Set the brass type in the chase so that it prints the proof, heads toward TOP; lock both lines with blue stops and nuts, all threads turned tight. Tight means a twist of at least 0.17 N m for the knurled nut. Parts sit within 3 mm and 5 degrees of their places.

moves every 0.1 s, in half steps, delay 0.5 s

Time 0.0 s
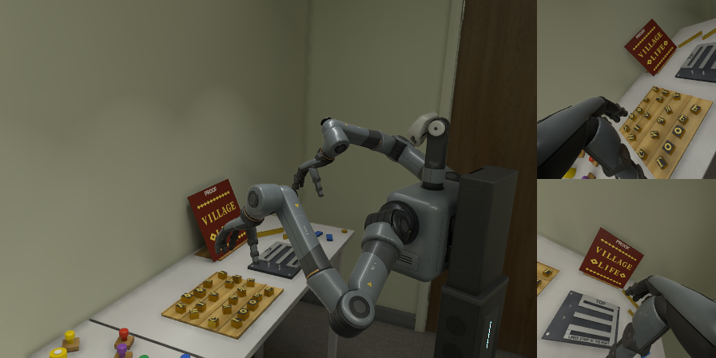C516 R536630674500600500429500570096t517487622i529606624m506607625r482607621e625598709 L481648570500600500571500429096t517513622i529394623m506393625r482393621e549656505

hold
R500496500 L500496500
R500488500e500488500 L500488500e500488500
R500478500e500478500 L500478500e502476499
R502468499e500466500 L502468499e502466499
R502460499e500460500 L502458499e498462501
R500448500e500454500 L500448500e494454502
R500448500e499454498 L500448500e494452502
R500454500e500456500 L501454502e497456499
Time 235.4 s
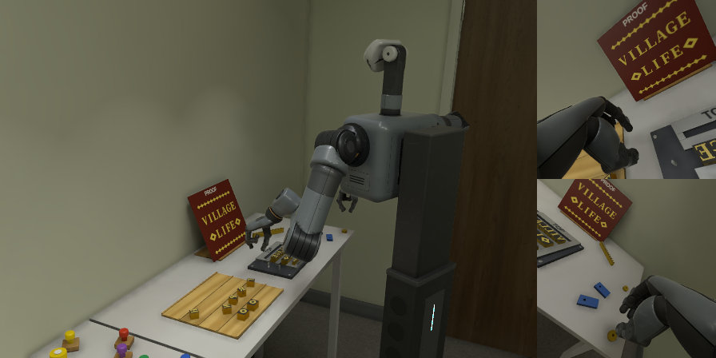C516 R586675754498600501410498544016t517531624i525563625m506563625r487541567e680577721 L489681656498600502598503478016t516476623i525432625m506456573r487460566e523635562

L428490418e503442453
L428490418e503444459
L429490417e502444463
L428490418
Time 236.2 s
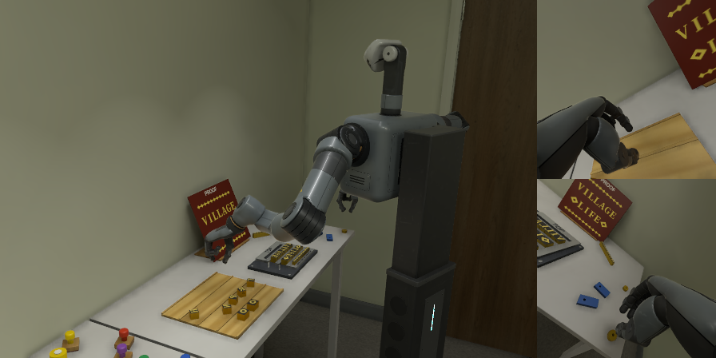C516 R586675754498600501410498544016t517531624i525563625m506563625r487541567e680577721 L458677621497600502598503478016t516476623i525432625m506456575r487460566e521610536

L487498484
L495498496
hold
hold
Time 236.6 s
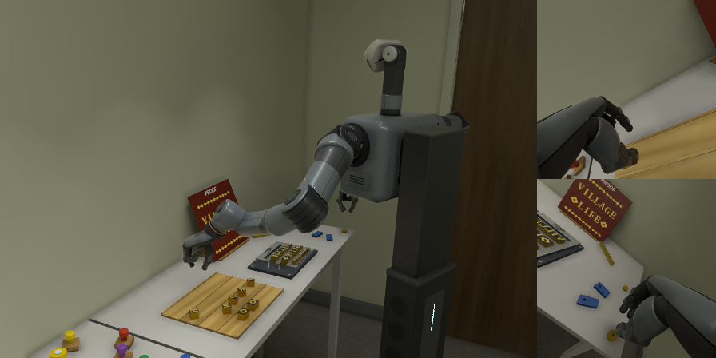C516 R586675754498600501410498544016t517531624i525563625m506563625r487541567e680577721 L444675604497600501597503477016t516476623i525432625m506456575r487460566e522600530

hold
R483502499500504500500t500498500i500502500m500502500 L500500500
R462504499500508500500t500496500i500504500m500504500
R435508500500512500500
R412510499500516500500
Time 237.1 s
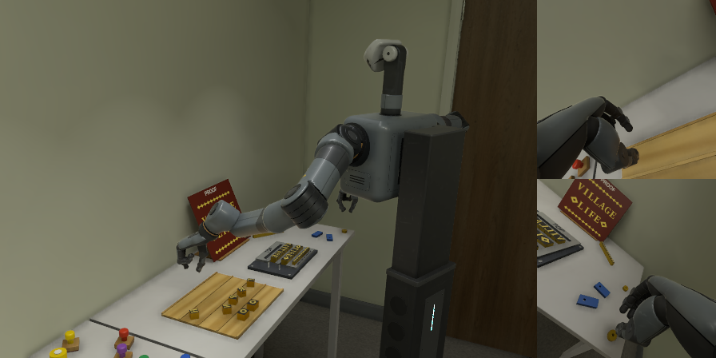C516 R586675754498600501410498544016t517531624i525563625m506563625r487541567e680577721 L441674601497600502597503478016t516476623i525432625m506456575r487460566e521597529

R396512496500520500500
R392512498502522501500
R390512497502522501500
R390510497502520501500e409570512
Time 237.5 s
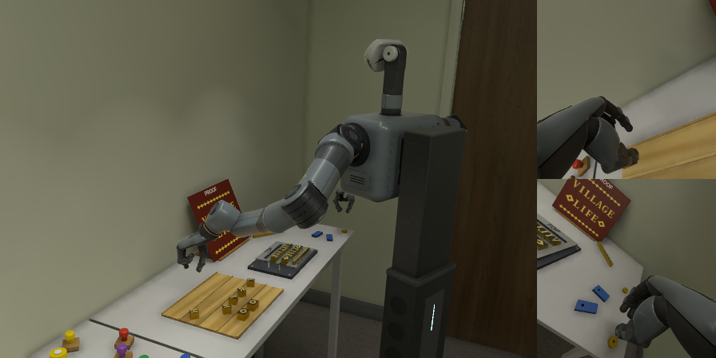C516 R581675754498600501412498548021t517528624i525565625m506565625r487541567e678580722 L441674601497600502597503478016t516476623i525432625m506456575r487460566e521597529

R392512495500520500500e401560509
R392512498500522500500e395556501
R392512498502522501500e391550492
R390512497502520501500e388540487
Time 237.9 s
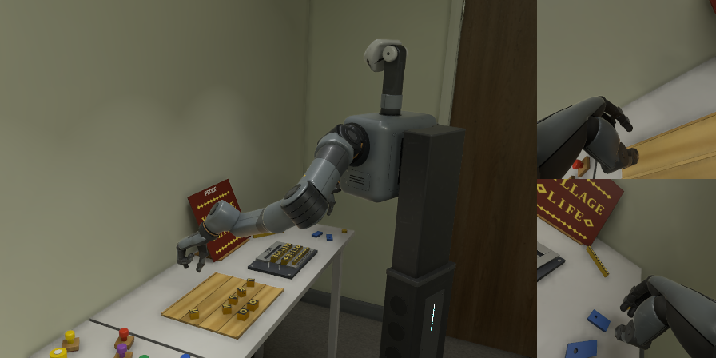C516 R559678754498600501420498560024t517527624i525567625m506567625r487541567e666597726 L441674601497600501597503478016t516476623i525432625m506456575r487460566e521597529

R392512495502520501500e385532482
R393512497502522501500e383522475
R399514499502520501500e384512468
R410518498502518501500e393504462
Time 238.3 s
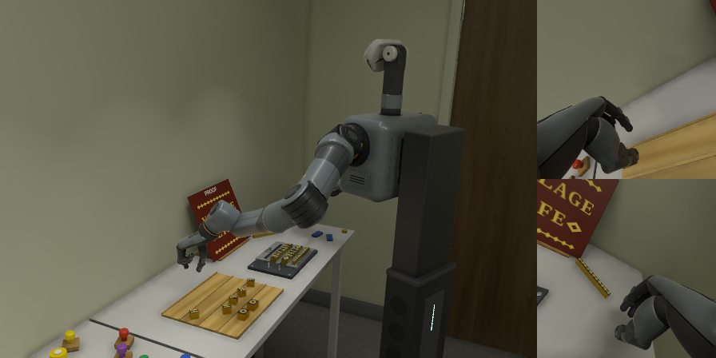C516 R535681753498600501431498572024t517527624i525567625m506567625r487541567e645611728 L441674601497600501597503478016t516476623i525432625m506456575r487460566e521597529

R439522498502514501500
R469524500
R492516504502502501500
R500506503
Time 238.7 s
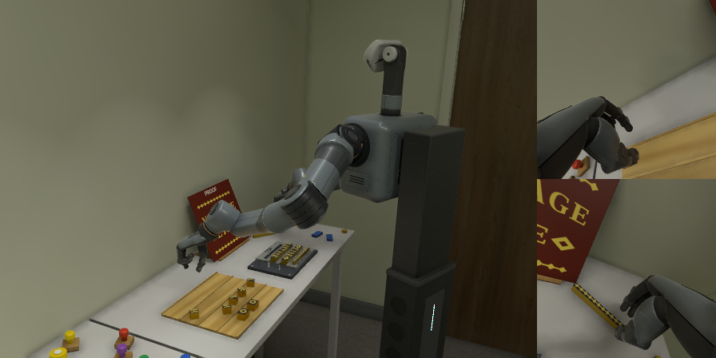C516 R512684752498600501443498582024t517527624i525567625m506567625r487541567e619618724 L441674601497600501597503478016t516476623i525432625m506456575r487460566e521597529

hold
hold
R500512500
R501522498
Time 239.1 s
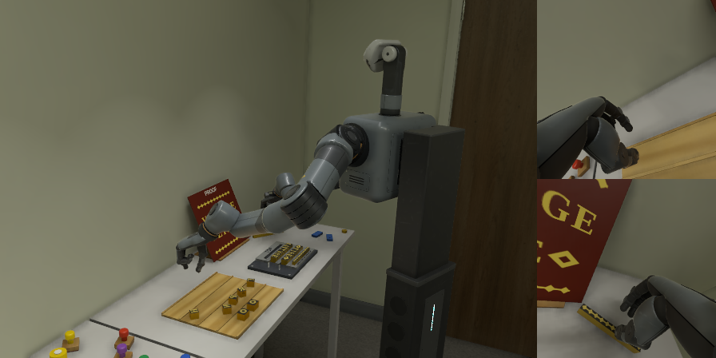C516 R500688752498600501449498586024t517527624i525567625m506567625r487541567e602619717 L441675601497600502597503478016t516476623i525432625m506456575r487460566e521597529

R501532498
R501536498
R500534497
R500526497
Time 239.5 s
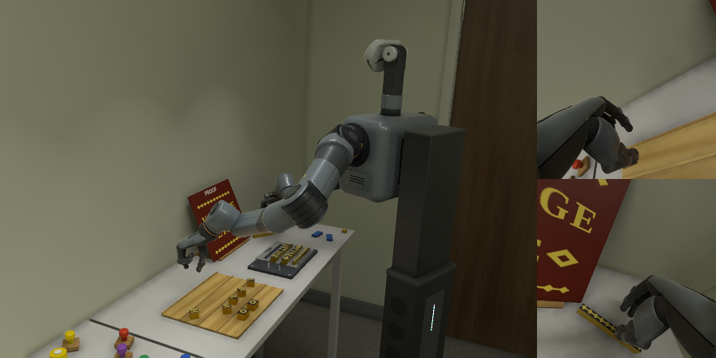C516 R500689752498600502450497586024t517527624i525567625m506567625r487541567e601619717 L441674601497600501597503478016t516476623i525432625m506456575r487460566e521597529

R500518500
R500514500
R500508500
hold
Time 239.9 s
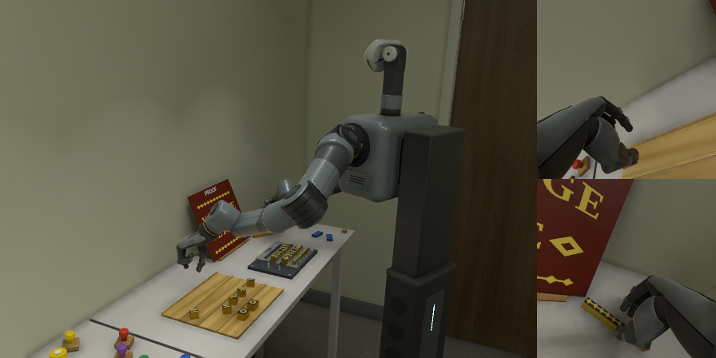C516 R501696752498600502450498586024t517527624i525567625m506567625r487541567e600621714 L441674601497600501597503478016t516476623i525432625m506456575r487460566e521597529

hold
Rt500505500i500497500m500497500
Rt500507500i499495500m500494500
Rt500507500i499495500
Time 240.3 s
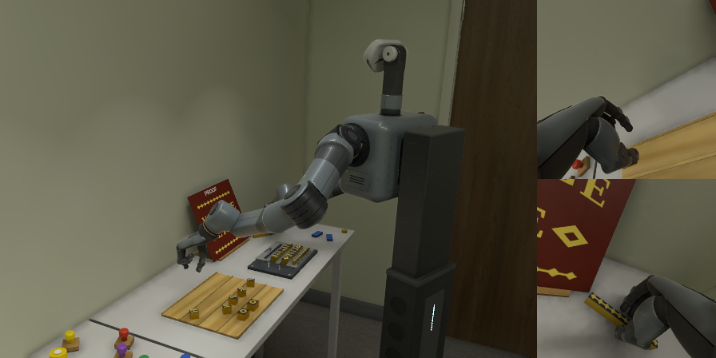C516 R500700752498600502450498586024t517527624i525567625m506567625r487541567e598622712 L441674601497600501597503478016t516476623i525432625m506456575r487460566e521597529

Rt500506500i499494500m500494500
Rt500501500i499494500m500494500
Ri499494500m500494500
Ri499494499m500499499
Rt501508498i500498499m500498498
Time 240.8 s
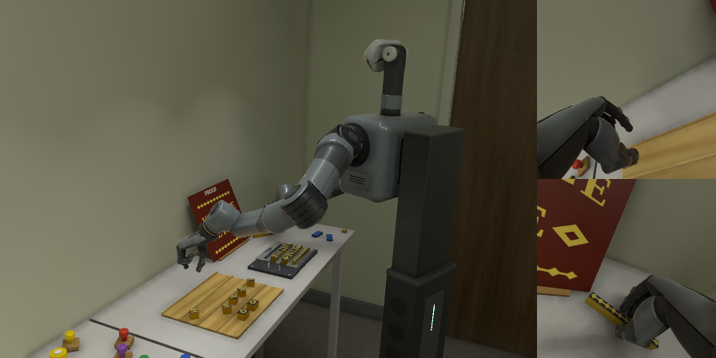C516 R500700752498600502450497586018t517530624i525565625m506564625r487541567e598622711 L441674601497600501597503478016t516476623i525432625m506456575r487460566e521597529

Rt502515495i500496498m500496497r500500498
Rt502521493i500494497m500492497r500500497
Rt502520493i499492497m500492497
Ri499491497m500491496r500500497
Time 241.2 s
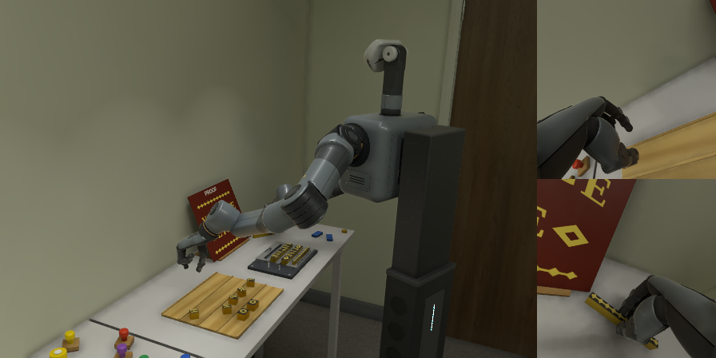C516 R500700752498600502450497586010t516532624i525558625m506558626r487541567e598622711 L441674601497600502597503478016t516476623i525432625m506456575r487460566e521597529

Rt502518494r500500497
hold
Rr500500497
R500498500
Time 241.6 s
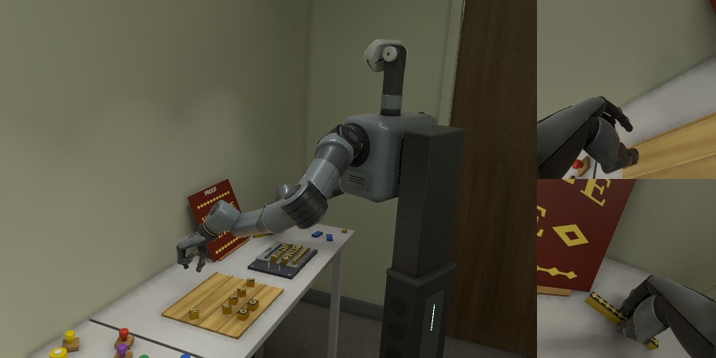C516 R500700752498600502450497586007t516535624i524558625m506558625r487541565e598622711 L441674601497600502597503478016t516476623i525432625m506456575r487460566e521597529

R500486500
R500472500r500501497
R501448496498494499500
R500430484498488496500e527480536
R503434456496480492500e527482533
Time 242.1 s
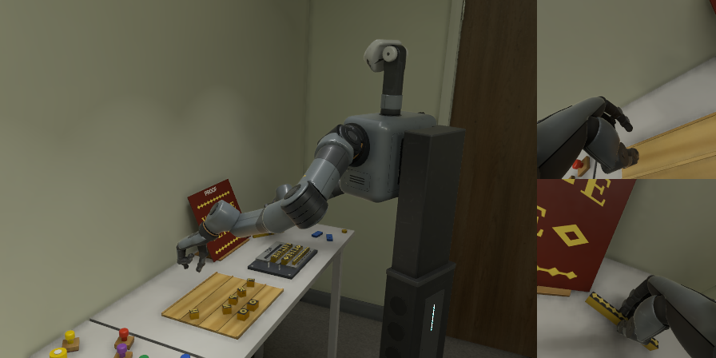C516 R500700752498600502450497586007t516534624i524558625m506558624r487541561e598622711 L441674601497600501597503478016t516476623i525432625m506456575r487460566e521597529

R505454423495474491500r500501499e525492521
R507478404495472491500e519500508
R505492397496472489500e510504501
R506498396496472489500e503506497
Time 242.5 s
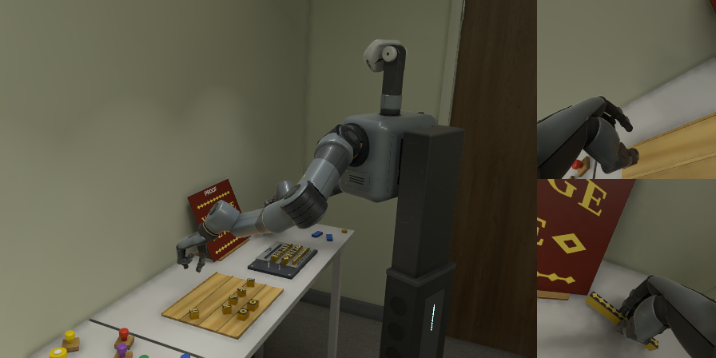C516 R500694751498600501448498586007t516535624i524558625m506558625r487541558e600621714 L441675602497600501597503478016t516476623i525432625m506456575r487460566e521597529

R506498396496472489500e498506493
R508498397497470487500e494504492
R507500399497470487500e488506490
R504506404498474490500e485506487
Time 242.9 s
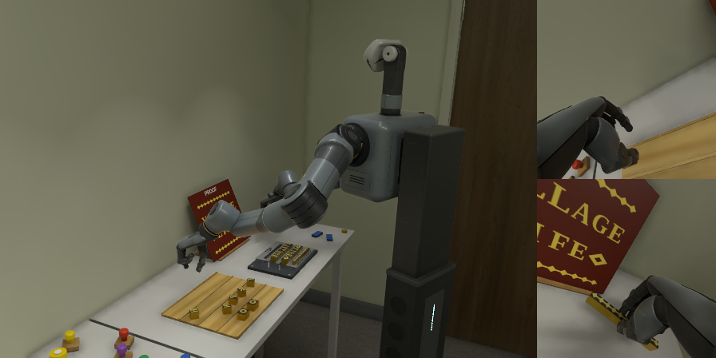C516 R502684737504600499434503575007t516535624i524558625m506558625r486542557e606619719 L441674601497600501597503478016t516476623i525432625m506456575r487460566e521597529

R504512414499478492500e482506485
R504520446501484493500
R502522473498490496500
R501514493498496499500
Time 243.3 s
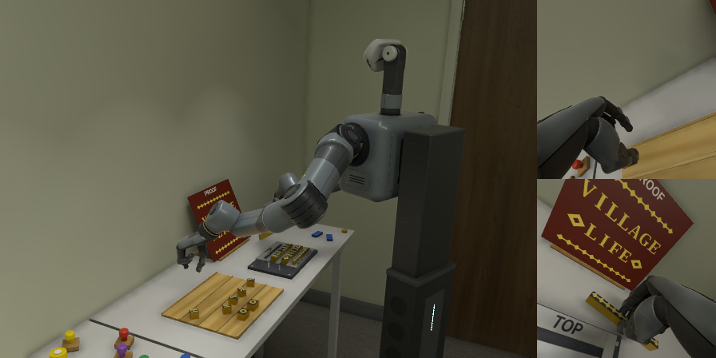C516 R504685715513599499420511559007t516535624i524558625m506558625r486543556e606620718 L441674601497600501597503478016t516476623i525432625m506456575r487460566e521597529

R501504498
hold
hold
R500498500
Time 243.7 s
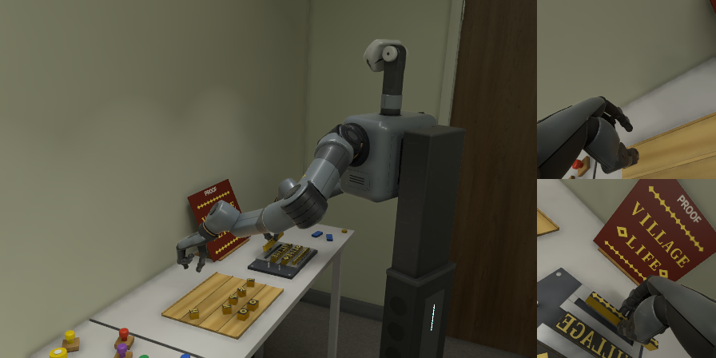C516 R505688698519598502412516545007t516535624i524558625m506558625r486543556e603622715 L441675601497600502597503478016t516476623i525432625m506456575r487460566e521597529

R500502500502500501500
R501506498503498503500
R503510497502498504500
R501510498
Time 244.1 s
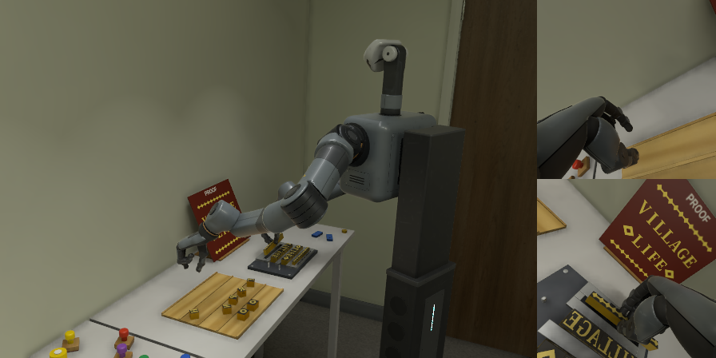C516 R505690697520598502412517544007t516535624i524558625m506558625r486543556e602622714 L441674601497600501597503478016t516476623i525432625m506456575r487460566e521597529

R500508500502500501500
R496504502
R495502503503500505500
R500502497508498515500
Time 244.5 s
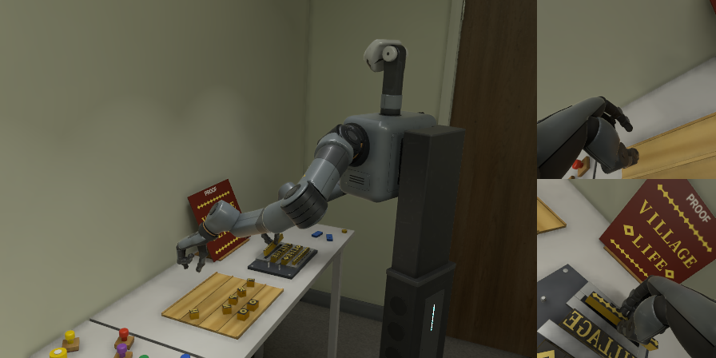C516 R505691697519598503411516543007t516535624i524558625m506558625r486543556e603623714 L441675601497600501597503478016t516476623i525432625m506456575r487460566e521597529

R509504492510498522500
R511504491510498522500
R506502490507498519500
R503504490503498513500
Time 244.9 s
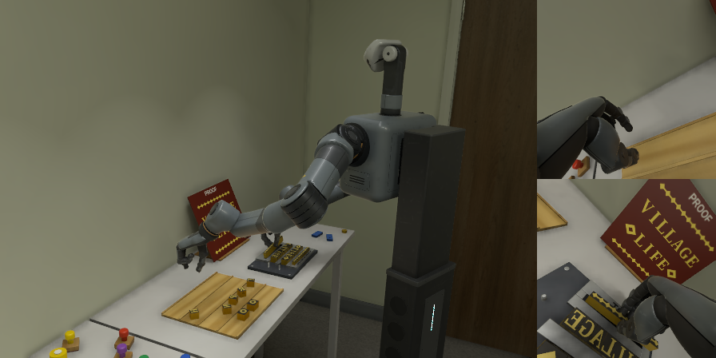C516 R505693697518598504411514543007t516535624i524558625m506558625r486543556e603623713 L441674601497600501597503478016t516476623i525432625m506456575r487460566e521597529

R499504492499498507500
R498504496495500503500
R500504497491500505500
R501504498491500505500
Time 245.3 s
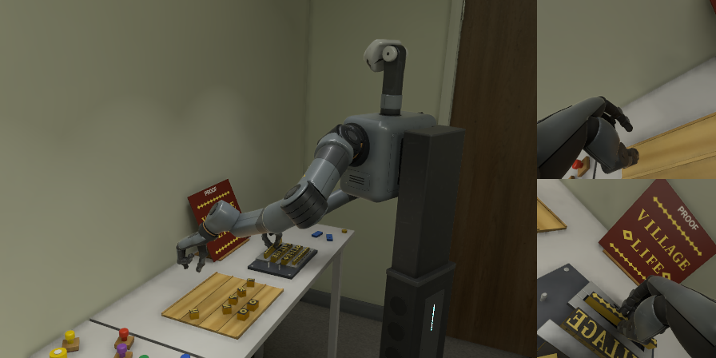C516 R505694696504599510410500543007t516535624i524558625m506558625r486543556e608626713 L441674601497600501597503478016t516476623i525432625m506456575r487460566e521597529

R502506501491500505500
R502504501492500504500
hold
R500502500t503518494i499490496
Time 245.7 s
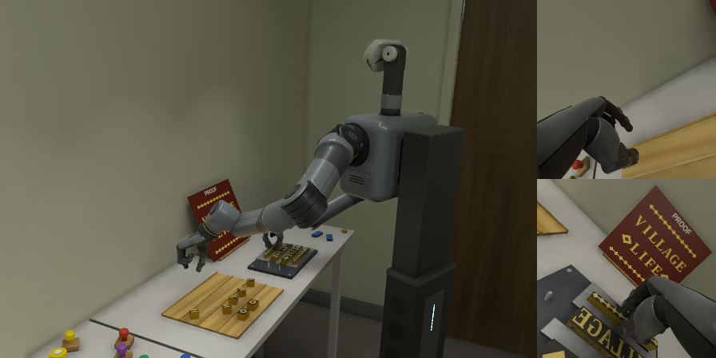C516 R505695695498599510409494542007t516535624i524558625m506558625r486543556e611628712 L441674602497600501597503478016t516476623i525432625m506456575r487460566e521597529

hold
hold
R500498500
hold
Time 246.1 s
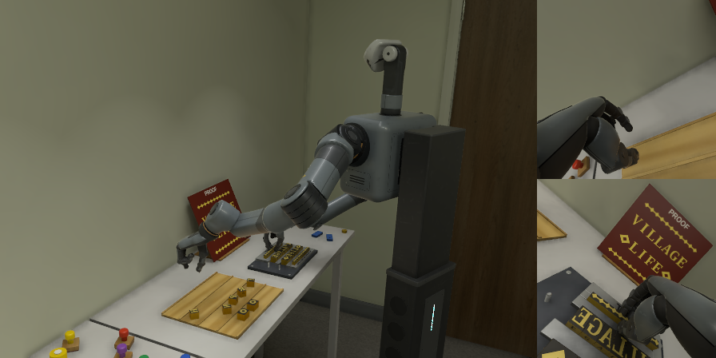C516 R506696695494600504410493543007t516535624i524558625m506558625r486543556e614628712 L441674601497600501597503478016t516476623i525432625m506456575r487460566e521597529

hold
hold
hold
hold
hold
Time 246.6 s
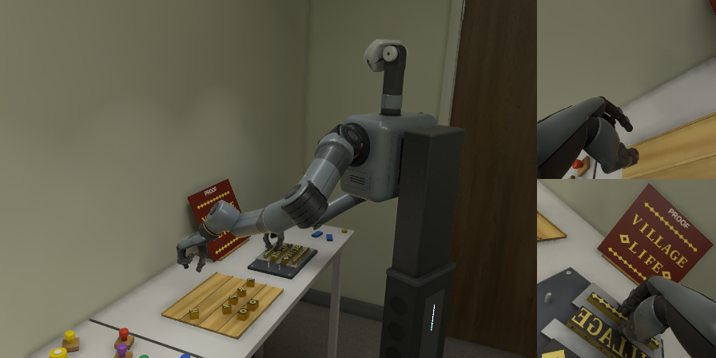C516 R506696695494600503410493543007t516535624i524558625m506558625r486543556e614628713 L441674601497600501597503478016t516476623i525432625m506456575r487460566e521597529

hold
R500500500t502513497i499493498m500494498
Rt501504499i500498499m500498499
Rt500499500i500501500m500501500
Rt500498500i500501500m500501500
Rt500498500i500502500m500502500
Rt500497500i500502500m500502500
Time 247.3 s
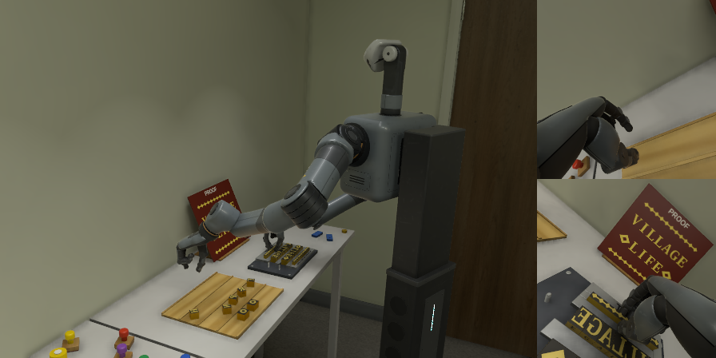C516 R506696695494600503410493543007t516534624i524558625m506558625r486543556e614628713 L441674601497600501597503478016t516476623i525432625m506456575r487460566e521597529

Rt500496500i500503500m500503500
hold
Rt500496500
Rt500495500
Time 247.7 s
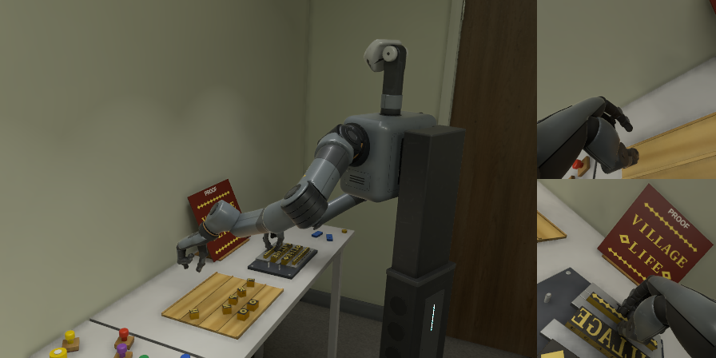C516 R505696695494600503410493542010t516533624i525559625m506559625r486543556e614628713 L441674601497600501597503478016t516476623i525432625m506456575r487460566e521597529

hold
Rt500495500m500500499
Rt500495501
Rt500494501
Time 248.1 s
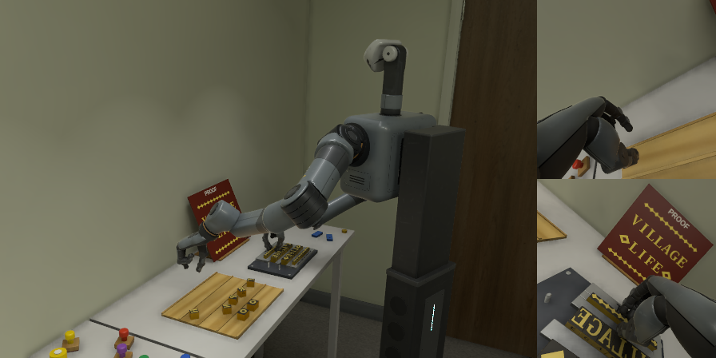C516 R505696695494600503410493542014t516532624i525562625m506562625r486543556e614628713 L441674601497600501597503478016t516476623i525432625m506456575r487460566e521597529

hold
R504496498t499494501
R504484498
R507470504498498499500t499494501
R524454518498494499500
R546450536498492499500t500496500i500505499m500505500r500499503
R567468551498488499500t501494500i501510500m500510501r500498506e570460551
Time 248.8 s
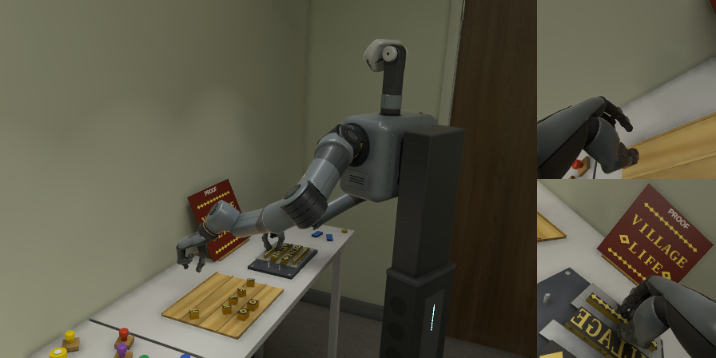C516 R505696696494600503410493543016t517531623i525563625m506563624r486543556e613628713 L441675601497600501597503478016t516476623i525432625m506456575r487460566e521597529

R579490561498486499500t501495500m500510500r500497507e582454548
R585502566498486499500t501497500r500499506e584452539
R587504565498484496500r500500504
R585502566498484496500r500500503
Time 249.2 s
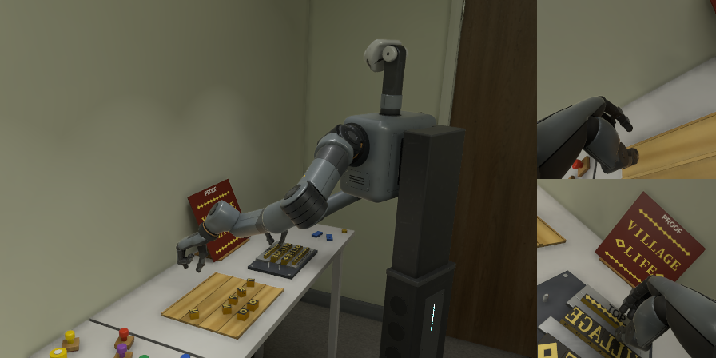C516 R509688698495600503408494540021t516525624i525563625m506563624r486543556e617626716 L441675601497600502597503478016t516476623i525432625m506456575r487460566e521597529

R585502566497486497500r500500502
R585504566497486497500
R585504566500486497500
R585504566500484497500
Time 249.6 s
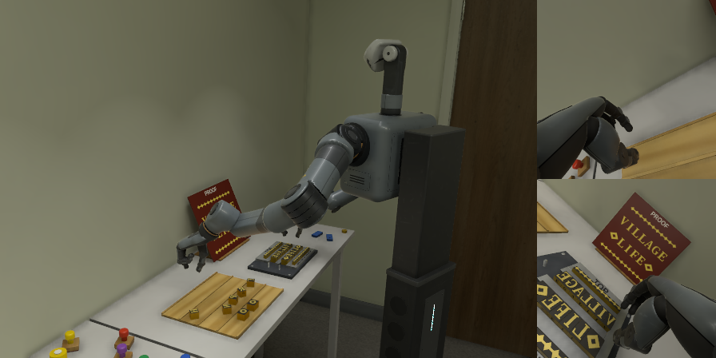C516 R526686711495600501405495530036t517520624i526572625m506573624r487540564e633617726 L441674601497600501597503478016t516476623i525432625m506456575r487460566e521597529

R585504564498484496500e537428512
R579506561500486497500e525434511
R567512554500488497500
R546520536
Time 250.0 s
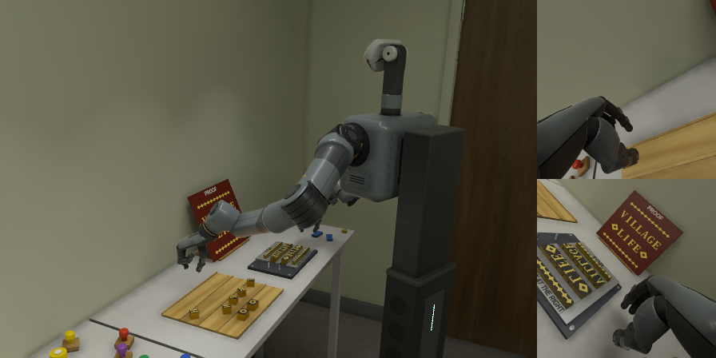C516 R545687725497600500402497519036t517520624i526572625m506573624r487540566e650604730 L441674601497600502597503478016t516476623i525432625m506456575r487460566e521597529

R524522518498496499500
R509516505
hold
hold
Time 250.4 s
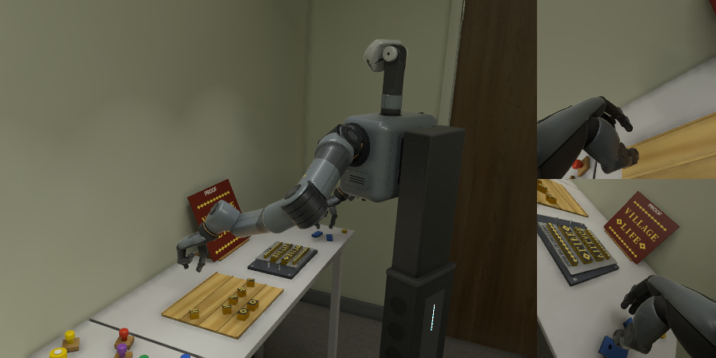C516 R562688739499600500400499509036t517520624i526572625m506573624r487540566e659590733 L441674601497600502597503478016t516476623i525432625m506456575r487460566e521597529

R501500498
R501512498
R500528500
R500538500501500498500
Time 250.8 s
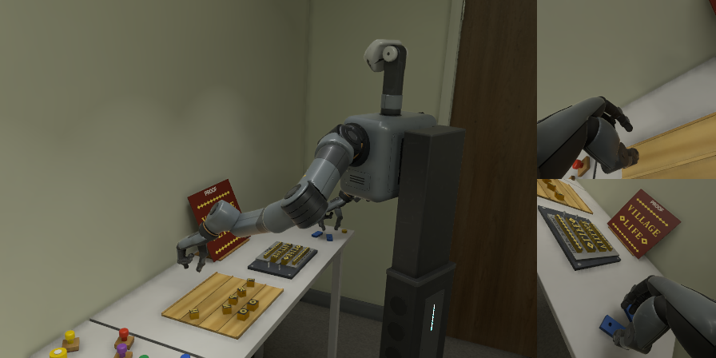C516 R567692742499600499400499505036t517520624i526572625m506573624r487540567e659587733 L441674601497600501597503478016t516476623i525432625m506456575r487460566e521597529

R500540500
R501530498
R501518498
R500512500
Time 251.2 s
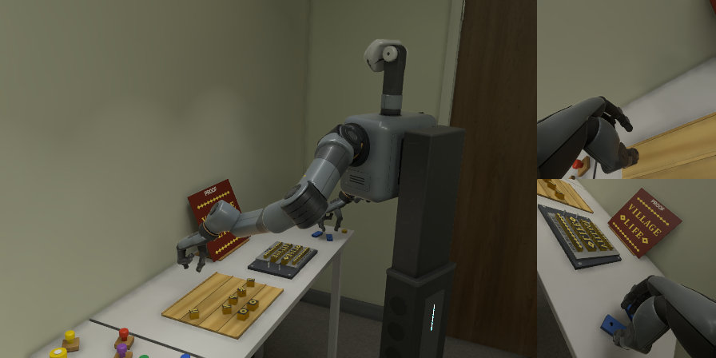C516 R567693742499600499400499506036t517520624i526572625m506573624r487540566e659588733 L441674601497600502597503478016t516476623i525432625m506456575r487460566e521597529

R500510500
R500506500
hold
Ri500501500
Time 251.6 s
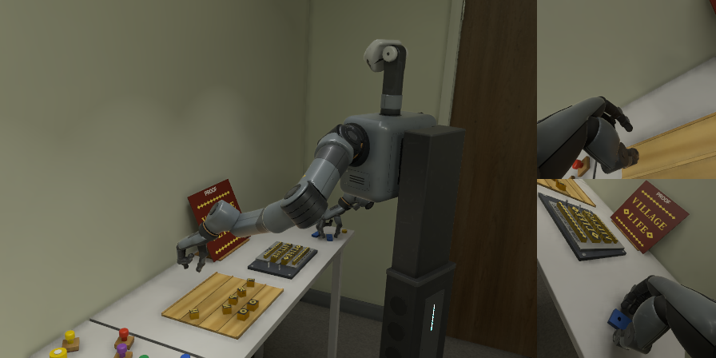C516 R567701742500600499400500506036t517520624i526572625m506573624r487540567e658594732 L441674601497600501597503478016t516476623i525432625m506456575r487460566e521597529

Ri500502500
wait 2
R502500501t500503500i500498500m500498500
Rt500505500i500495500m500496500
Rt500505500m500496500
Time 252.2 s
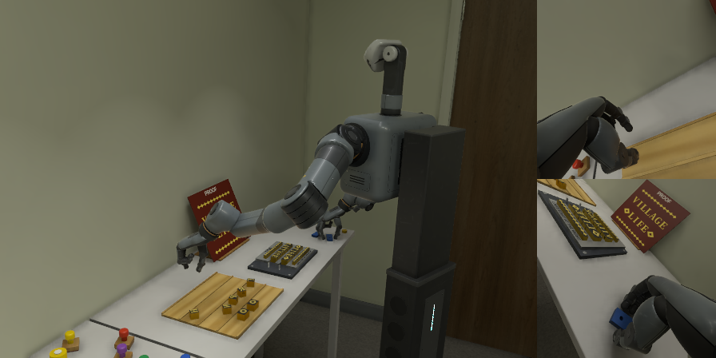C516 R567702742499600500400499506036t517520624i526572625m506573624r487540567e657596731 L441674601497600502597503478016t516476623i525432625m506456575r487460566e521597529

Rt500505500i500495500m500496500
R501500498t500504500i500495500m500496500
Rt500504500i500495500m500496500
Rt500499500i500499500m500496500
Rm500495500
Rt500505499i500497499m500499500
Rt501511498i500494499m500499499r500500498
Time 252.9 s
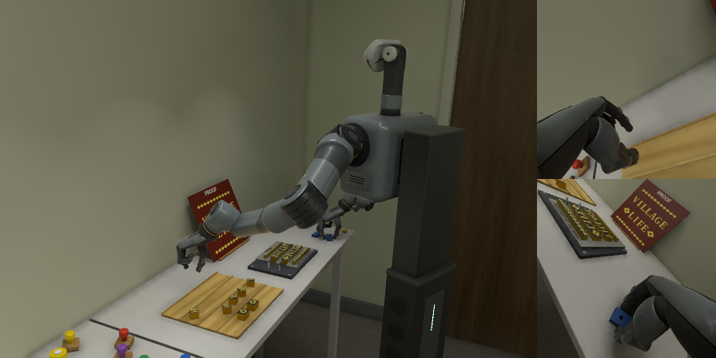C516 R567702742500600500400500506027t517525624i525568625m506569624r487540567e657596731 L441674601497600502597503478016t516476623i525432625m506456575r487460566e521597529

Rt501515496i499493498m500498498r500500497
Rm500496498
Rt501513497i499493498m500495498r500500497
Rr500500497
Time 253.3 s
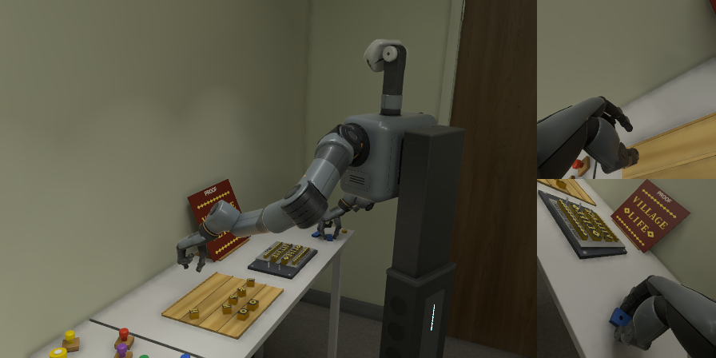C516 R567702742500600500400500506024t517525624i525566625m506565625r487540567e657596731 L441674601497600502597503478016t516476623i525432625m506456575r487460566e521597529

Ri499492498
R500498500t502512497r500500497
R500486500
R498468499
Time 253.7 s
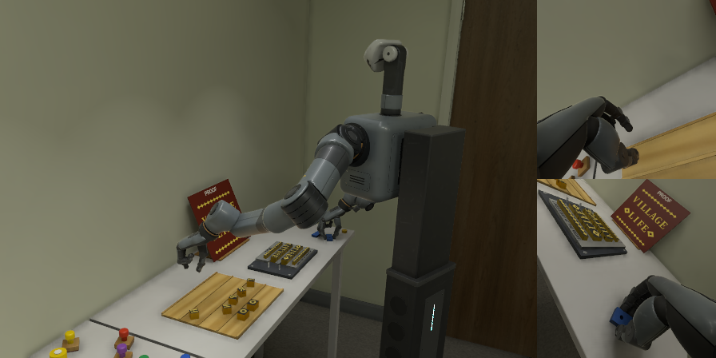C516 R567702742500600500400500506021t516528623i525565625m506566624r487540564e657596731 L441674601497600501597503478016t516476623i525432625m506456575r487460566e521597529

R494444492500504500500r500501498
R484430479498508499500
R465444452500510497500
R445468425500512497500r500501498
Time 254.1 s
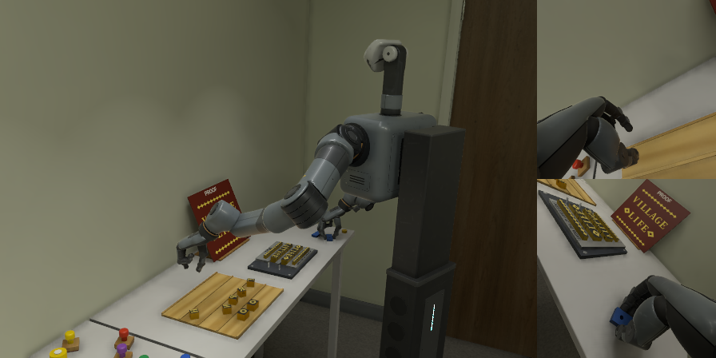C516 R567702742500600500400500506021t516528623i525565625m506566624r487540561e657596731 L441674601497600501597503478016t516476623i525432625m506456575r487460566e521597529

R437488410500514497500e474550497
R435498409500514497500e461558496
R434500411500512497500
R435500409500512497500
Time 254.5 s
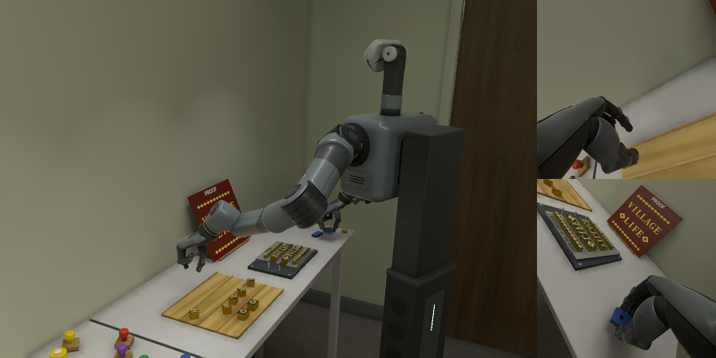C516 R566691740500600499400500509021t516528623i525565625m506566624r487541558e660589732 L441674601497600501597503478016t516476623i525432625m506456575r487460566e521597529

R437500408500512497500
R437500408498514499500
R435498409498514499500e424560473
R435498409500512497500e416554469
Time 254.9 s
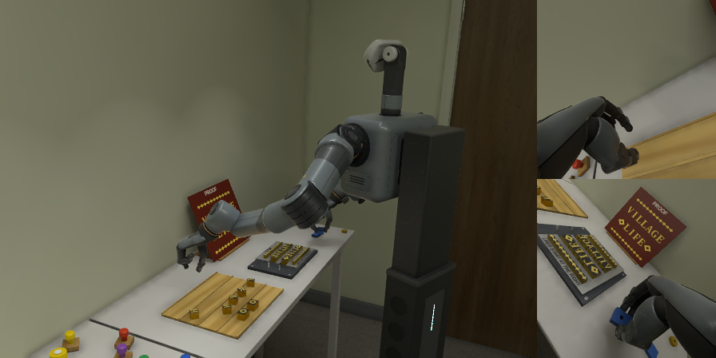C516 R553687722503600499402503518021t516528623i525565625m506566624r487542556e655598731 L441674601497600502597503478016t516476623i525432625m506456575r487460566e521597529

R435500409500512497500e416552461
R437500408500512497500e415550452
R438500409500512497500e414542446
R437500410498514499500e415536439
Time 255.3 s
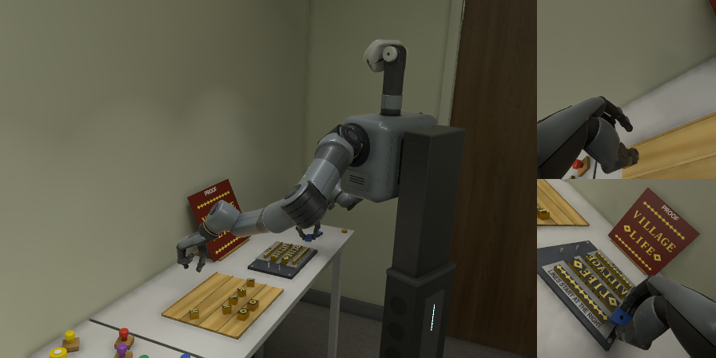C516 R540687703505600498404505528021t516528623i525565625m506566624r487542556e643613727 L441674601497600501597503478016t516476623i525432625m506456575r487460566e521597529

R440504416498512499500e421528436
R446512424498510499500e429520438
R464520449500508500500
R484524476500504500500
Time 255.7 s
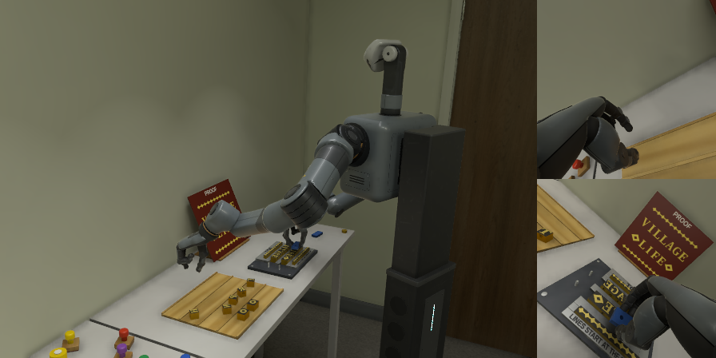C516 R526687683507600496407508537021t516528623i525565625m506566624r487542556e624624719 L441674601497600501597503478016t516476623i525432625m506456575r487460566e521597529

R495518493
hold
hold
hold
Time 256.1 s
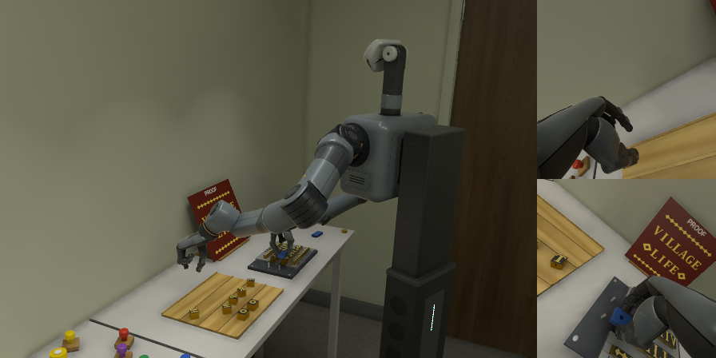C516 R513689665509599495411510545021t516528623i525565625m506566624r487542556e607631706 L441674601497600501597503478016t516476623i525432625m506456575r487460566e521597529

R501500498
R503504500500502500500
R503508500t503512497r500501500
R502508501
